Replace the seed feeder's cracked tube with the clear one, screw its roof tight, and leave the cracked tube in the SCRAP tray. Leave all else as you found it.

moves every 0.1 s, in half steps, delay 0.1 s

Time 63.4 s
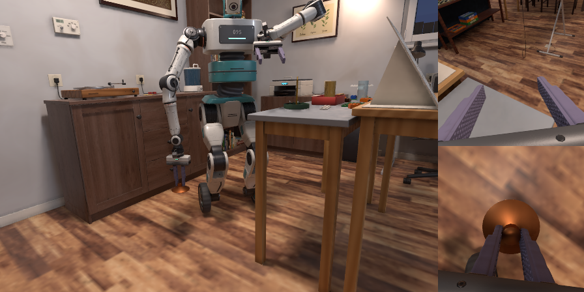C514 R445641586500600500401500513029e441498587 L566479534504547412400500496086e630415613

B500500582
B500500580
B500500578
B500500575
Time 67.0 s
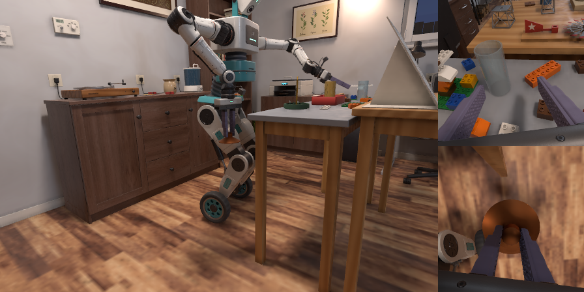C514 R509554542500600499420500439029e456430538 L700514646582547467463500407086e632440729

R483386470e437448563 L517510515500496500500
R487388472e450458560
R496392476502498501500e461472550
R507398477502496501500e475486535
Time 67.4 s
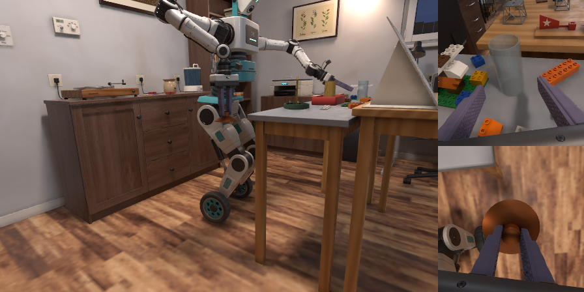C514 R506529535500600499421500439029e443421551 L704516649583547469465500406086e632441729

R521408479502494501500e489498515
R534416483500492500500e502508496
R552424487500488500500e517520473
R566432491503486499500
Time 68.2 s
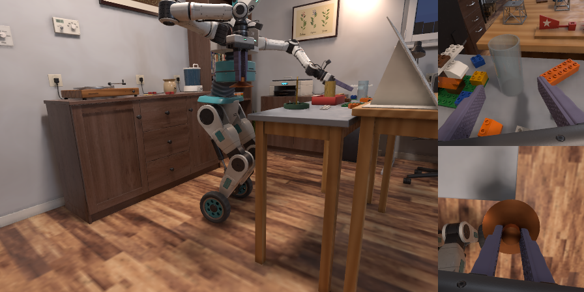C514 R529496530500600500434500425029e458430536 L704516649583547469465500406086e632441729

R617464504500478500500
R615464505501476498500
R609466507501478498500
R599468506499480497500
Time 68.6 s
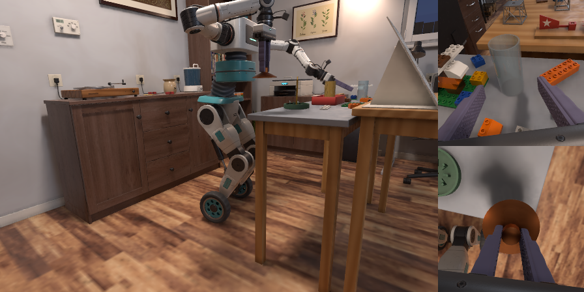C514 R555488530499600501448500415029e486441524 L704516649583547469465500406086e632441729

R576476502498484499500
R552484502498490499500e555492495
R526492501
R508496502501498498500
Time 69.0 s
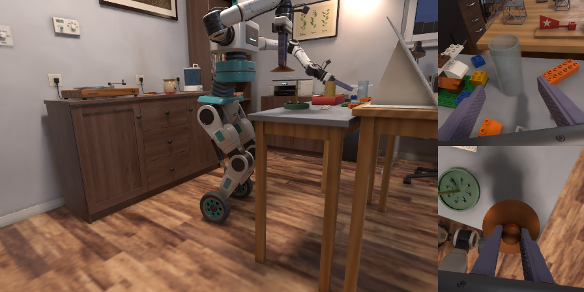C514 R569483531499600500457499410029e500441523 L704516649583547469465500406086e632441729

L500498500
hold
L503502499
L519506493
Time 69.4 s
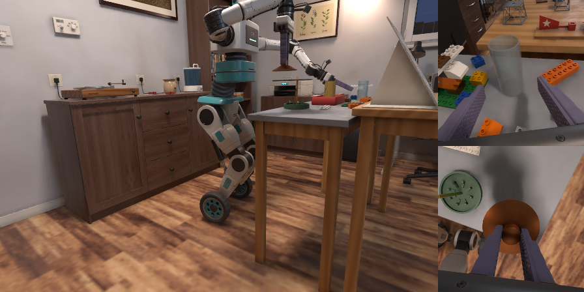C514 R570483531500600500457500410029e500441523 L704515649583547469465500406086e632441729

L535510487500500500496
L553514481
L563516479500500500494
L560518480
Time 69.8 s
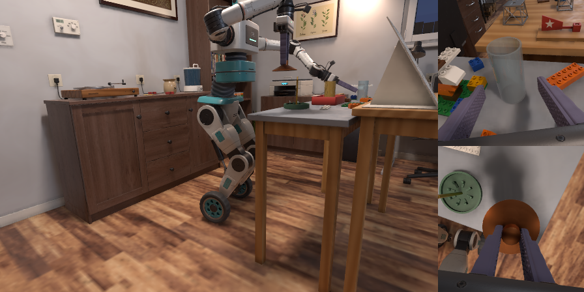C514 R570483531500600500457500410029e500441523 L713518645583547469465500406086e633444722

L552516483
L540510486
L527506490
L516504494
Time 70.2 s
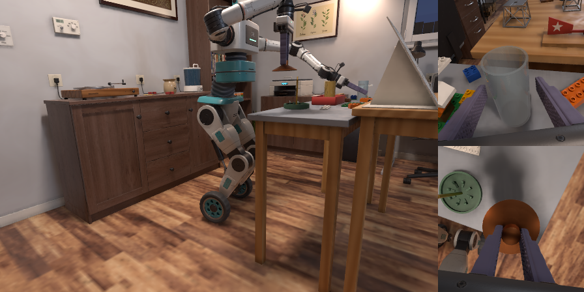C514 R570483531500600500457500410029e500441523 L723521642583547469465500406080e634447714

L508504497
L504502497500500500497
hold
hold
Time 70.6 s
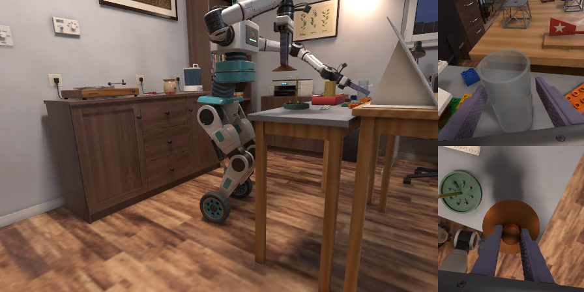C514 R570483531500600500457500410029e500441523 L725522641583547469465500406080e634448713

L499500502500500500470
hold
hold
hold
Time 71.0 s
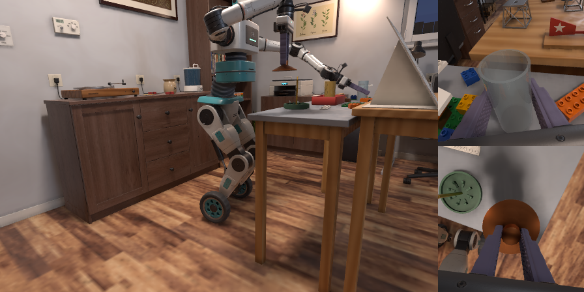C514 R570483531500600500457500410029e500441523 L725522641583547469465500406055e634447713

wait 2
L500474500
L499446497e502456510
Re500500500 L489426490500504500500
L470422479500508500500
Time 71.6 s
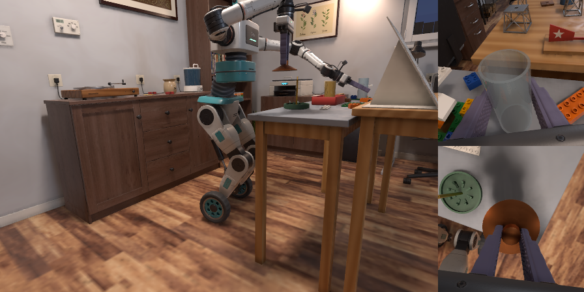C514 R570483531500600500457500410029e499441523 L725514641583547469465500406055e635440716

L442436459500516500500
L418448440500526500500
L406458432501530498500
L402460430500530500500e497468507
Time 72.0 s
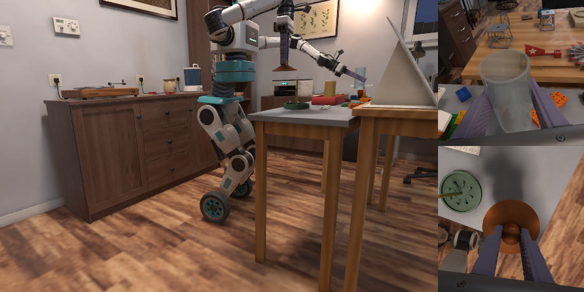C514 R570483531500600500457500410029e500441523 L710501631577547457451500413055e634432721

L401460429500530500500e496466503
L401462429500530500500e497470496
L400462431500530500500
L400460431499530502500
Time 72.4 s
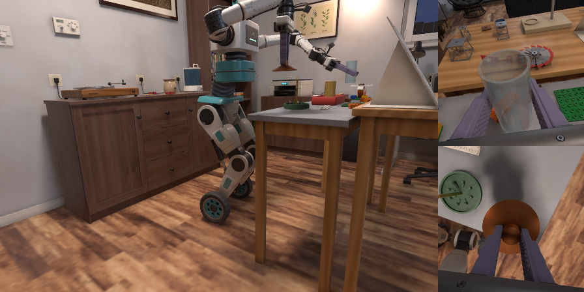C514 R570483531500600500457500410029e500441523 L688492615566547441433501426055e633425721

L400460431499530502500
L400462431500530500500
L399464433500530500500
L397468432500530500500
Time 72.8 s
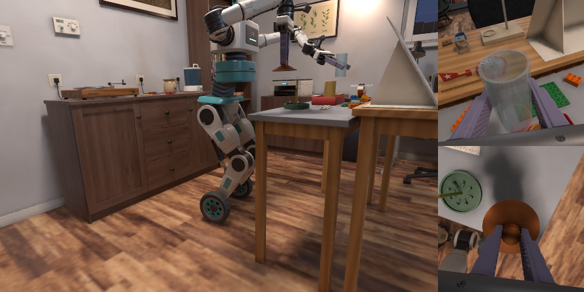C514 R570483531500600500457500410029e500441523 L666483600551547428418500443055e633418716

L397476432500530500500
L395484431499530502500
L394494433500530500500
L393502432500530500500
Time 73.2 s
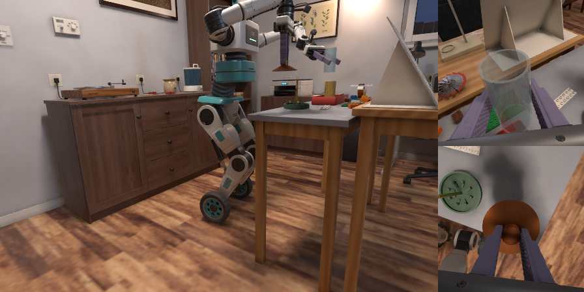C514 R570483531500600500457500410029e500441523 L643479585533547418407500462055e632415706

L393504432500530500500
L393504432498530499500
L393502432497530501500
L394502435499530502500
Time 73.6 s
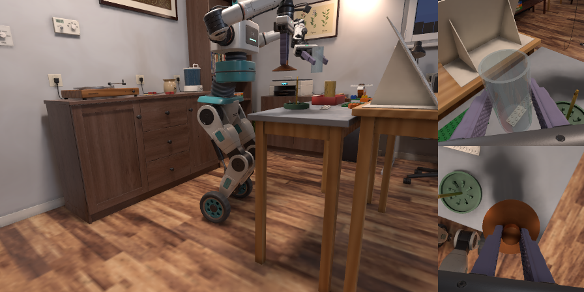C514 R570483531500600500457500410029e500441523 L619480570514547413401501485055e631416691

L400502440500528500500
L409502444500526500500
L431502459500520500500
L453500474500512500500
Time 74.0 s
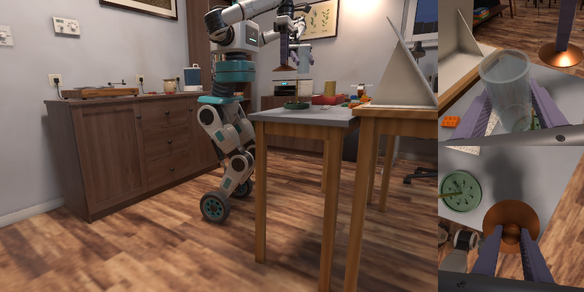C514 R570483531500600500457500410029e500441523 L597480557495547412400500505055e626416678

L477500487500506500500
L494500495
hold
hold
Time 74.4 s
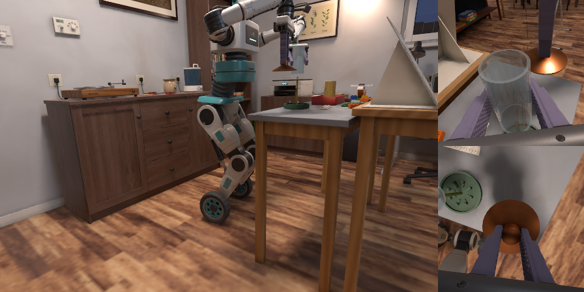C514 R570483531500600500457500410029e500441523 L593481554492547412400500509055e625415675

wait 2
L499522502
L499548502
L502576501
L502592501
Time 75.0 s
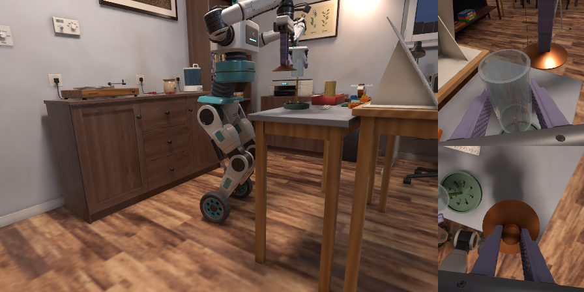C514 R570483531500600500457500410029e500441523 L593488554492547412400500509055e627425675

L500596500
L502588501
L499570502
L499548502
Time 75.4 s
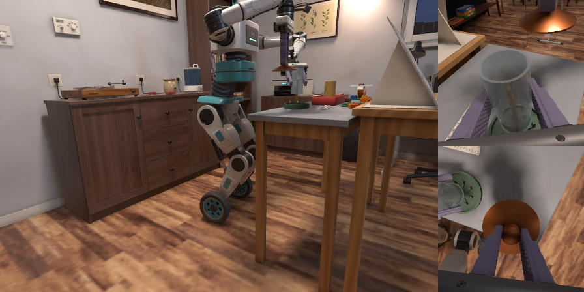C514 R570483531500600500457500410029e500441523 L593508554492547412400500509055e628444674

L499524502500500500500
hold
hold
hold
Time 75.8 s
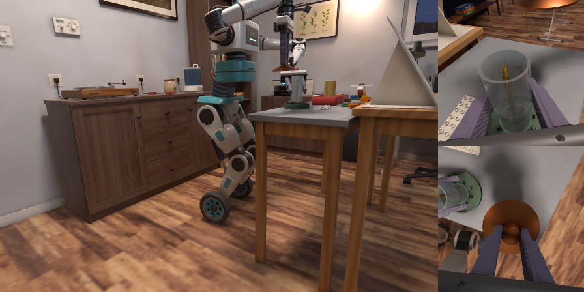C514 R570483531500600500457500410029e500441523 L593513555492547412400500509055e627447675

R514500518500494500500 L500508500
R528500540500488500500e531486499 L503518499
R543498560500484500500e548474501 L502522501
R556496575500480500500e563474503 L499518502
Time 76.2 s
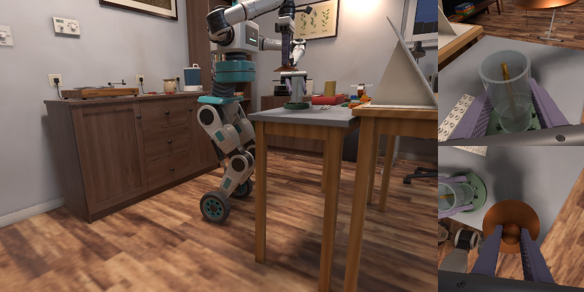C514 R574483537499600500463500407029e506439523 L593515555492547412400500509055e627450675

R563500582500476500500e578482508 L500512500
R564500585501474498500e580484518
R558502578501476498500e573480519
R548504567501480498500e561480520
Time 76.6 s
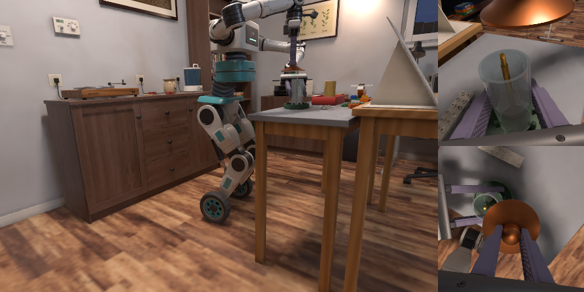C514 R587483555499600500480500402029e523434526 L593517555492547412400500509055e627451675

R530516540501488498500
R513524515
R504518502
R500506500
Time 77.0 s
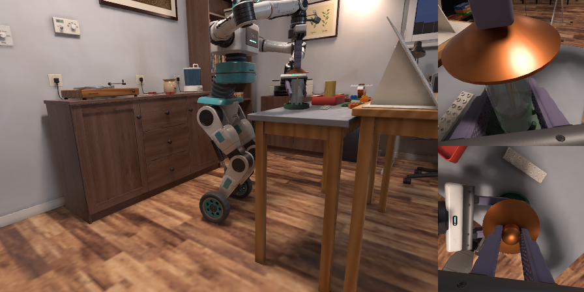C514 R593487563500600500488500401029e528435527 L593517555492547412400500509055e627452675

hold
hold
R501508498
R502516496
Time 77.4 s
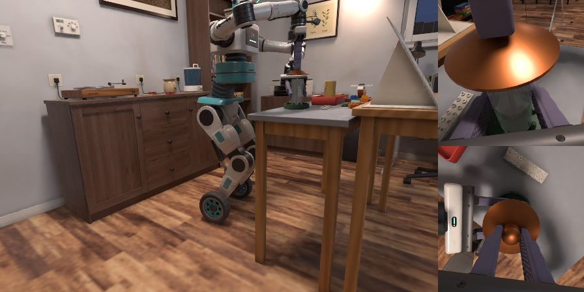C514 R593487563500600500488500401029e528435527 L593517555492547412400500509055e627452675

R499518497
R500514500
R500510500
R500506500500508500500
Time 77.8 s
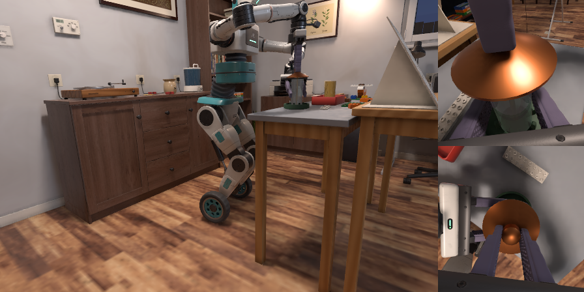C514 R593491562500600500488500401029e527437527 L593517555492547412400500509055e627452675

R500504500500550500500
R500504500502594501500
R500504500502614501500
R502504501502618501500
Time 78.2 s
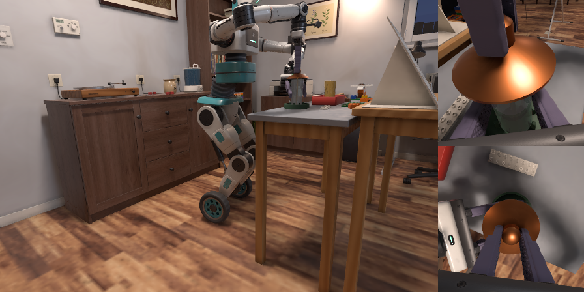C514 R593491562500600500444500417029e528437527 L593517555492547412400500509055e627452675

R502504501502618501500e500496500
R502504501503620499500
R502504501503620499500
R502504501503618499500
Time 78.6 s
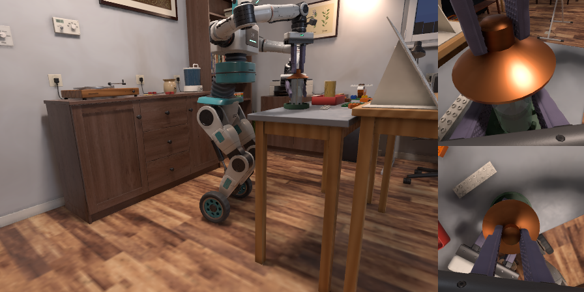C514 R594491563500600499400500493029e529436528 L593517555492547412400500509055e627452675

R503504499501618498500
R503504499501620498500e496496498
R503504499501620498500
R501504498501618498500
